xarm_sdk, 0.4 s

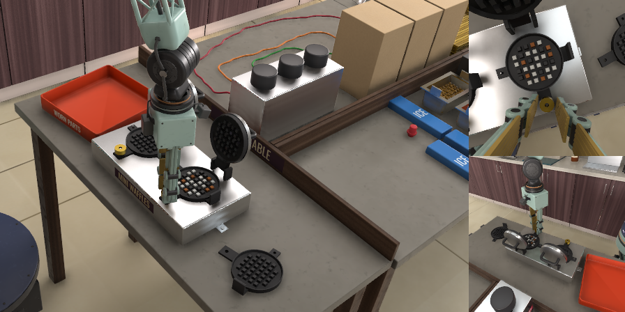R 657 211 40, 0 0 -100, 80 -60 0, 37. Base. Camera 1351 -632 1045, -41 66 -63, 80 60 10
arm.set_servo_cartesian([657.3, 210.9, 39.8, 179.9, -0.1, 53.0])
arm.set_gripper_position(178)
base.move(0.0, 0.0, 0.0)

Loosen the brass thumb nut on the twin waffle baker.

arm.set_servo_cartesian([657.3, 211.1, 39.9, 179.9, -0.2, 15.4])
base.move(0.1, 0.0, 0.0)
